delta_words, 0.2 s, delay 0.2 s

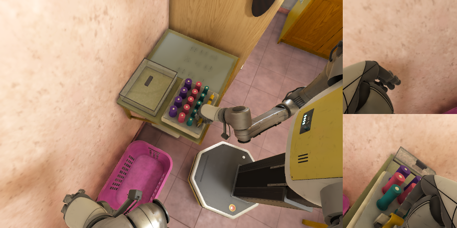R 173 858 314, -8 99 6, -84 -10 54, 5, tips 16 35 134, 17 63 136, 7 49 68, -11 47 60. L -179 570 -40, 0 100 0, 94 0 -35, 104, tips 9 10 133, 25 -112 135, 6 -113 135, -11 -113 131. Base. Camera 950, 3 93 37, 100 -3 0

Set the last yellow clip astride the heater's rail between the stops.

R right 3 down 1 near 1 open 1t500499500i500501500m500500500r500500500 L right 0 tipaway 0 B500500500
